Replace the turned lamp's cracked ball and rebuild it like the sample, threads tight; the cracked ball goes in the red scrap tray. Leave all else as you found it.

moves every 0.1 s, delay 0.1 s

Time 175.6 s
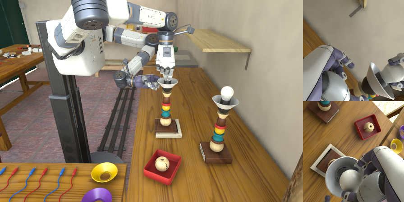C526 R520570463505587550490550414025t516520624i515574625m506545564r490543556l478541551e457502409 L512587477560500420420500440040t515491624i515415625m507457574r490460566l479461559e505554557

R499500500500515500500
Rt501508499i500492499
Rt502510499i501490499m500500499r500501499l500500499
Rt502511498i501489498m500500498
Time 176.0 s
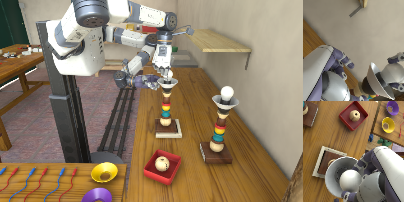C526 R520570463515587547474550417025t515520624i515574625m506545565r490542557l479541552e458501410 L512587477560500420420500440040t515491624i515415625m507457574r490460566l479461559e505554557

Rt502513498i501488498
R500500500500498500500t501507499i501494499m501500500
R501500500500495500500t500499500i500501500m500500501r500499501l500500501
R501500500501485500500t500498500i500502500
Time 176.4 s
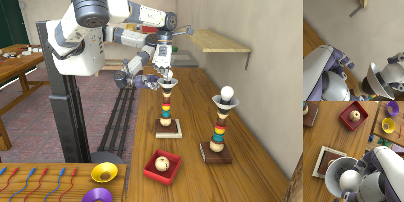C526 R520570463514587548476550417025t516519624i515574625m507545564r490543556l478541551e458501409 L512587477560500420420500440040t515491624i515415625m507457574r490460566l479461559e505554557

R502500500501473500500t500496500i500504500
R504500500500460500500t500496500e500506496
R505500501500448500500i500502500e502507497
R505500502500439500500m500499505r500499502l500500502e503510497
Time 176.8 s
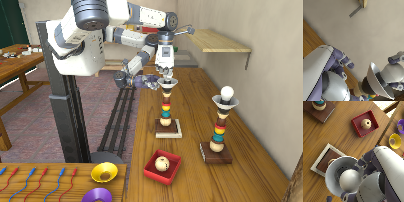C526 R521570463492586550513550415031t515515624i515578625m506545564r490542557l478541552e458504408 L512587477560500420420500440040t515491624i515415625m507457574r490460566l479461559e505554557

R504500503500437499500m500499507r500497503l501498505e504512497
R504500503500437499500m500499507r500499506e505512498
R503500504500437500500m500500505l500500503e507511500
R501500505500437500500r500501503l500500502e508511501
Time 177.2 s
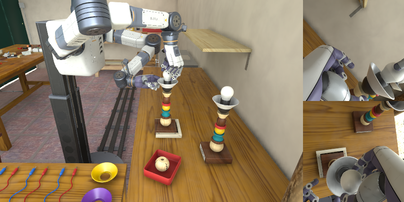C526 R521570463457586526574550456031t516515624i515578625m506543572r491540562l479539557e460509407 L512587477560500420420500440040t515491624i515415625m507457574r490460566l479461559e505554557

R500500506500437499500r500500502e508511502
R499500505500437499500t499500500m500500501r500500502e508511503
R498500505500437500500l500500501e508511503
R497500504500437500500e508511503
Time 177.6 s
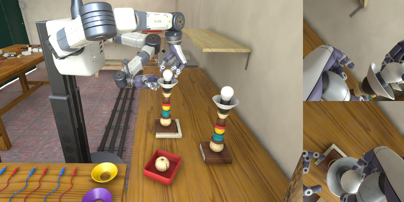C526 R521570464453586483581550530032t515514624i515578625m506544574r490540565l479540559e464513409 L512587477560500420420500440040t515491624i515415625m507457574r490460566l479461559e505554557

R496501504501436500500e507510503
R496501502500437500500e507511503
R495500501500437500500l501499500e506508503
R495500501500438500500e504508501
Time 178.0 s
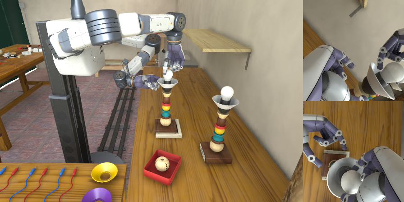C526 R521570464484586452527550582032t515514624i515578625m506544574r490540566l478540559e467517410 L512587477560500420420500440040t515491624i515415625m507457574r490460566l479461559e505554557

R495500500501438500500e503508500
R495500498500437500500e502508499
R496500497500436500500e500507498
R497500496500437500500e499506497
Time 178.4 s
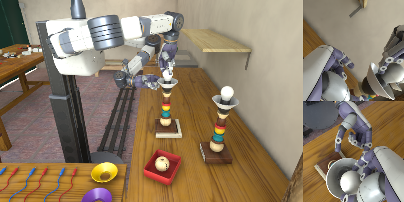C526 R520570464527587458453550573032t515514624i515578625m506544574r491540566l479539559e467520409 L512587477560500420420500440040t515491624i515415625m507457574r490460566l479461559e505554557

R497500496500438500500e498506496
R498500496500440500500e497505495
R500501495500444500500e497506495
R501500496500453500500e497503496
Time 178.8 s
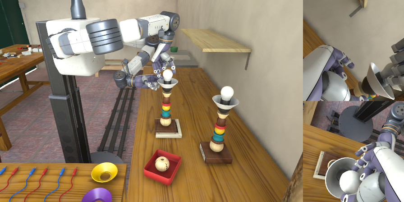C526 R520570464550587494414550512032t515514624i515578625m506544574r491540566l479539559e466523407 L512587477560500420420500440040t515491624i515415625m507457574r490460566l479461559e505554557

R501500497500465500500
R500500499500479500500
R500500500500491500500
hold
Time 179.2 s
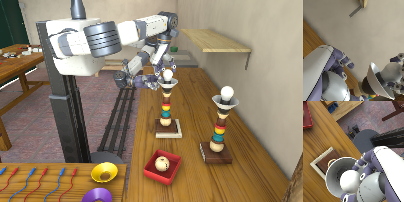C526 R520570463548587515417550474032t515514624i515578625m506544574r491540566l479539559e465524406 L512587477560500420420500440040t515491624i515415625m507457574r490460566l479461559e505554557

hold
hold
Rt500505500i500495500
R500500500500501500500
R500500500500503500500t500505500i500495500
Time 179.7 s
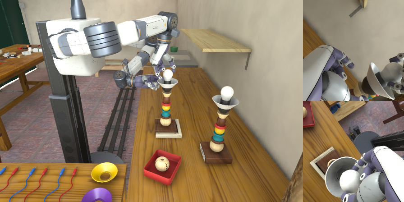C526 R520570463548587516417550474027t515518624i515575625m506544574r491540566l479539559e465524406 L512587477560500420420500440040t515491624i515415625m507457574r490460566l479461559e505554557

R500500500500504500500t500504500i501500500
R500500501500508500500t501504499i501495499
R500500501500514500500t501509498i501489498m500500497r500500498l500501498
R500500502500524500500t502514497i501485497r500500497l500500497
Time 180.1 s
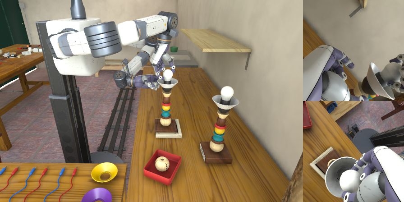C526 R520570463549587510415550484024t514520624i516574625m506544573r491540565l479539559e465524406 L512587477560500420420500440040t515491624i515415625m507457574r490460566l479461559e505554557

R500500503500535500500m500500497e503496504
R500500504500547500500t503514498i501485498m500500497r499500497l501500498
R501500504500556500500m500500497r499500497l501501498e503494505
R502500504500560500500i501486497m500500497l501501498e502492505
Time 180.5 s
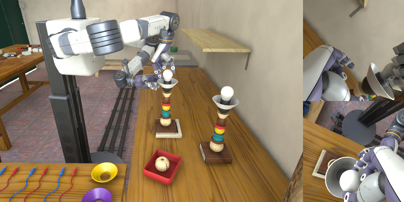C526 R520570464545587479421550536024t514520624i515573626m506544569r490540561l479539555e467522408 L512587477560500420420500440040t515491624i515415625m507457574r490460566l479461559e505554557

R503500503500562500500m500500497r500501497l500500498e501492504
R504500502500562500500
R504500502500563500500m500500497r500501497l500500498
R504500501500562500500e497494499
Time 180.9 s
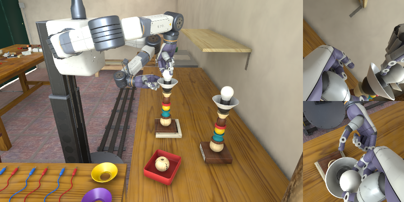C526 R521570464513586451477550583024t514520624i515573625m506544566r490541558l479540553e468520410 L512587477560500420420500440040t515491624i515415625m507457574r490460566l479461559e505554557

R504500499500562500500e495490498
R504500498500562499500m500501498r500501498l500501499e494488498
R503500497500562499500e492489496
R503500497500562500500
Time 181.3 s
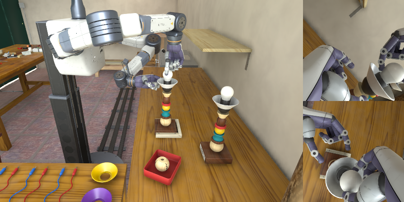C526 R521570464471587459550550571024t514520624i515573625m506545563r490542556l478541551e465515409 L512587477560500420420500440040t515491624i515415625m507457574r490460566l479461559e505554557

R502500496500562500500r500501499l500501499
R501500495499562500500e491489496
R500500495499563500500e490488496
R499500495500563500500e491488497
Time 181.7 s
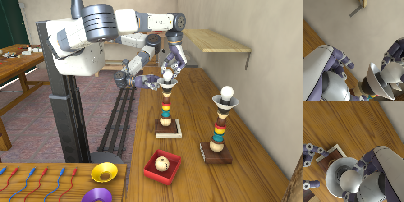C526 R521570463450586496586550507024t514520624i514573625m506545563r490543555l478542551e462512408 L512587477560500420420500440040t515491624i515415626m507457574r490460566l479461559e505554557

R498500495500562500500e491489497
R497500496499562500500e492488499
R496500496499563500500e493488500
R495500497500562501500e495489501
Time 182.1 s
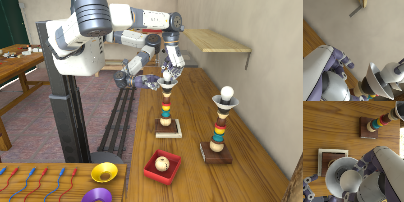C526 R521570463465587536561550438024t514520624i514573625m506545563r490543555l478542551e459507407 L512587477560500420420500440040t515491624i515415625m507457574r490460566l479461559e505554557

R495500498500562501500e496489503
R495500499500558501500e498489505
R495500500499553500500e499490506
R497500501500540500500e500492505
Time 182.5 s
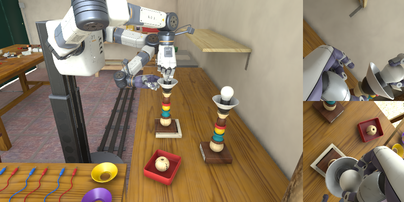C526 R521570463502587550497550413024t515520624i515573625m506545563r490543555l478542551e457503408 L512587477560500420420500440040t515491624i515415625m507457574r490460566l479461559e505554557

R498500501500528501500
R499500500500515501500
hold
hold
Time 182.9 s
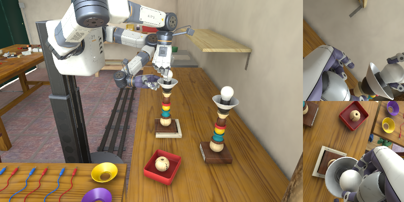C526 R521570463515587547474550417024t515520624i515573625m506545563r490543555l478542551e458501410 L512587477560500420420500440040t515491624i515415625m507457574r490460566l479461559e505554557

hold
R500500500500496500500t501507499i501493499
R501500500500490500500t499500500i500499500
R502500500500479500500t500498500i500502500
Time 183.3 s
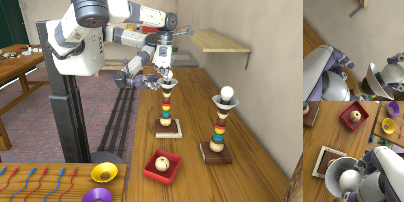C526 R520570463512587548479550416025t516520625i514574625m506545563r490543555l478542551e458502409 L512587477560500420420500440040t515491624i515415625m507457574r490460566l479461559e505554557

R503500500500467500500t499496500i500504500
R504500500500453500500t499496500i500504500e500509494
R505500501500443500500t500497500e501509496 Le500505504
R505500502500437500500t500498500i500501500m500499505r500499502l500499501e503510497
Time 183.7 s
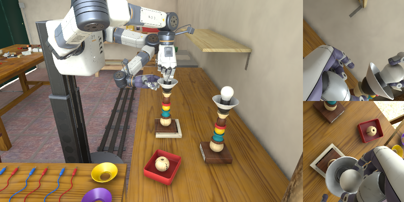C526 R521570463482587546531550419031t515515625i514579625m506545563r490543555l478542551e458505408 L512587477560500420420500440040t515491624i515415625m507457574r490460566l479461559e505555557

R504500504500436500500m500500506r500498506l501498505e505512498
R503500504500437500500i501500500m500500506r500499504l500499504e506512499
R502501504501437499500m500500506r500499507l501499506e506511500
R501500505501438499500m500499505e507511501
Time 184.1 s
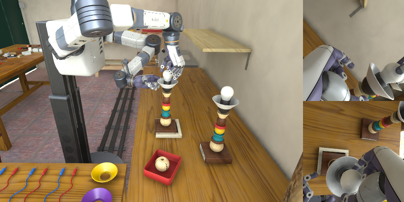C526 R521570463452586515582550474032t515515625i515579625m506544570r490541561l478540556e461510407 L512587477560500420420500440040t515491624i515415625m507457574r490460566l479461559e505556558

R500500506500437500500r500499505l501499504e508511502
R499500505500437500500m500500502l500500502e509511503
R497500505500437500500e508510503 L501500499
R497500504500438499500e507510503 L505500493e499507501
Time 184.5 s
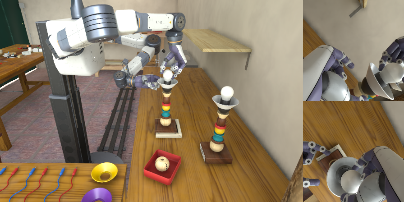C526 R521570464458586472572550548032t515514625i515579625m506544574r490540566l479539559e464514409 L512587477560500420420500440040t515491624i515415625m507457574r490460566l479461559e505555558

R496500503500438499500e506510503 L509500487e498510500
R495501501500436500500e506510502 L514500481e497515499
R495500501500437500500e505508502 L516500477e495519499
R495500500500437500500e504508501 L515501478e494521499
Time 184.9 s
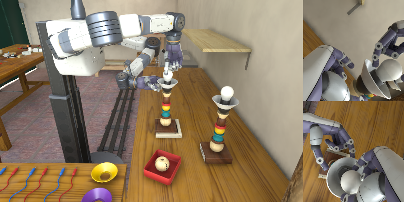C526 R521570464495587450508550586032t515514625i515579625m506544574r490540566l479539560e467518410 L517587469560500420420500440040t515491624i515415625m507457574r490460566l479461559e504561558

R495500499500437500500e503508500 L512501483e494518499
R495500498500437500500e501507499 L507500490e496511499
R496500497500437500500e500506498
R497501496500437500500e499506497
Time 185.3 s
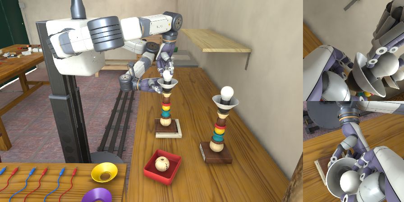C526 R520570464536586465439550561032t515514625i515579625m506544574r490540566l479539560e467521409 L520587465560500420420500440040t515491624i515415625m507457574r490460566l479461559e502566557

R498500495500438500500e498506496
R499500495500442500500e497505495
R500500496500447500500e497503496
R501500497499460500500
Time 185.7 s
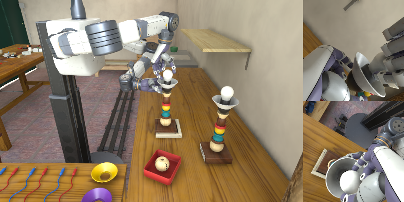C526 R520570463550586503414550496032t515514625i515579625m506544574r490540566l479539560e465523407 L520587465560500420420500440040t515491624i515415625m507457574r490460566l479461559e502566557

R501500498499472500500
R501500499500485500500
R500500500
hold
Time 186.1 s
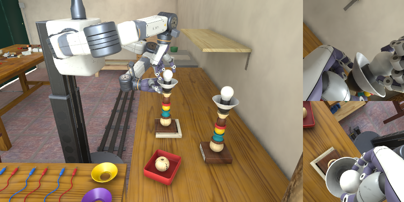C526 R520570463548586516418550473032t515514625i515579625m506544574r490540566l479539560e465524406 L520587465560500420420500440040t515491624i515415625m507457574r490460566l479461559e502566557

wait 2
Rt500505500i500495500
R500500500500501500500
R500500500500503500500t500505500i500495500
R500500500500504500500t500502500i500498500
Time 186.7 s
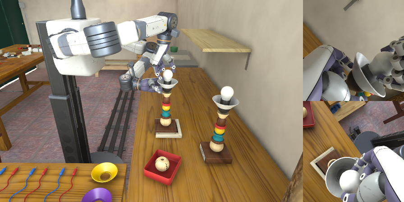C526 R520570463548586515417550474027t515517625i515575625m506544574r490540566l479539560e465524406 L520587465560500420420500440040t515491624i515415625m507457574r490460566l479461559e502566557

R500500501500508500500t501507499i501493499m500500498r500500498l500500499
R500500501500514500500t502513498i501488498m500500497r500500497l501500497
R500500502500524500500t502514497i501486497m500500497
R500500503500535500500t502515497i501485497m500500497r500500497l501501497e503496504
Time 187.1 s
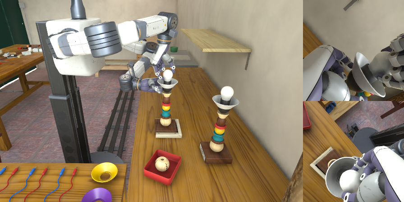C526 R520570463550586507414550487025t514519624i515574625m506544572r490540564l479539558e466524407 L520587465560500420420500440040t515491624i515415625m507457574r490460566l479461559e502566557

R500500504500546500500m500500497r500500497
R501500504500555500500m500500497r500500497l500500498e503494505
R502500504500560500500m500500497r500500497l500500498e503495505
R502500504500561500500e501492504
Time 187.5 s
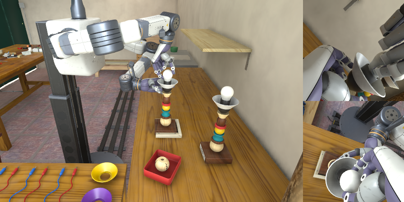C526 R521570464543587474425550544025t514519624i515573625m506544568r491540560l479540555e467521409 L520587465560500420420500440040t515491624i515415625m507457574r490460566l479461559e502566557

R503500503500561500500t503515497m500500497r500501497l500501498e500494502
R504500502500561500500
R504500501500560499500m500500497l500501498e497494499
R504500500500561499500m500501498r499501499e495491498
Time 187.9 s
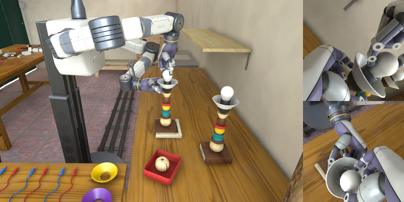C526 R521570464508587450484550585025t514519624i515573625m506544565r491541557l479541552e467519410 L520587465560500420420500440040t515491624i515415625m507457574r490460566l479461559e502566557

R504500499500560499500e495491498
R503500498500559500500e494491497
R502500498500554500500m500500499r500502499
R502500497500547500500
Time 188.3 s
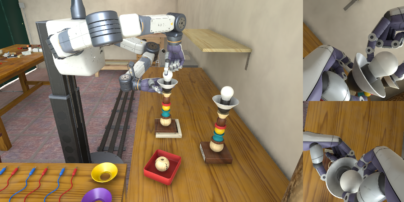C526 R521570464469587461553550568025t514519624i515573625m506545563r490541557l478541551e465515409 L520587465560500420420500440040t515491624i515415625m507457574r490460566l479461559e502566557

R501500498499537500500
R500500498499529500500e496493499
R500500498499525500500
R500500498500525500500
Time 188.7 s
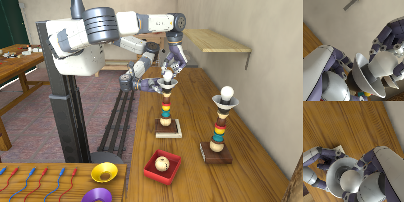C526 R521570463454587481580550534025t514519624i515573625m506545562r490543556l478541551e463513408 L520587465560500420420500440040t515491624i515415626m507457574r490460566l479461559e502566557

R499500498500525500500
R499500498500524500500
R499500499499524500500e497494500
R499500499499524501500
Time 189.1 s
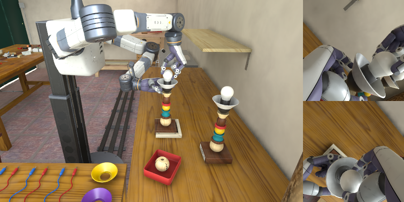C526 R521570463450587498587550504025t514519624i515574625m506545562r490543556l478541551e462512407 L520587465560500420420500440040t515491624i515415625m507457574r490460566l479461559e502566557

R499500499500525501500
R499500498500525500500e497494500
R499500498500524500500t504515497
R498500499500525500500
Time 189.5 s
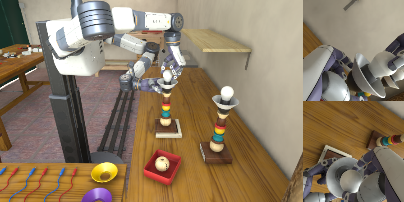C526 R521570463453587515583550474025t514519624i515574625m506545562r490543556l478541551e460510407 L520587465560500420420500440040t515491624i515415625m507457574r490460566l479461559e502566557

R498500499500525501500
R499500498500523501500
R500500500500500500500t507514498
hold
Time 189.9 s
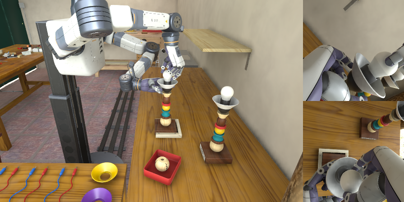C526 R521570463459587529571550451025t512520624i516574625m506545562r490543556l478541551e460509406 L520587465560500420420500440040t515491624i515415625m507457574r490460566l479461559e502566557

R500500501
hold
hold
Li500501500
Lt500489500i500512500
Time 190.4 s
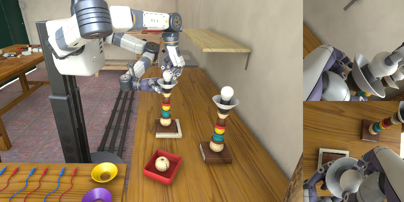C526 R521570463457587525576550458025t514520624i516574625m506545562r490543556l478541551e460510406 L520587465560500420420500440040t515491624i515416625m507457574r490460566l479461559e502566557

Rt505513498i501487498
Rt505512498i500488498 Lt500489500i500512500
Lt500502500i500502500
Lt501491498i502513497m500500499r500500499l500500499
Rt505511498i501489498 Lt502478495i503524493m500500497r500500497l500500497
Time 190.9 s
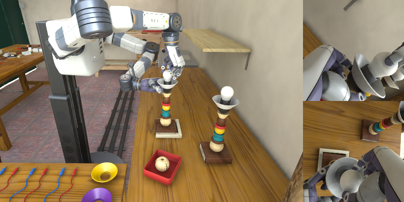C526 R521570463457587525576550458025t514519624i515574625m506545562r490543556l478541551e460510406 L520587465560500420420500440028t515484624i515425626m507457574r490460566l479461559e502566557

Lt503469492i504531490
Lm500500497r500500497l501500497
Lt503469492i505532490m500500497r500500497
Rt505513498i501488498 Lt503469491m500500497l501499498
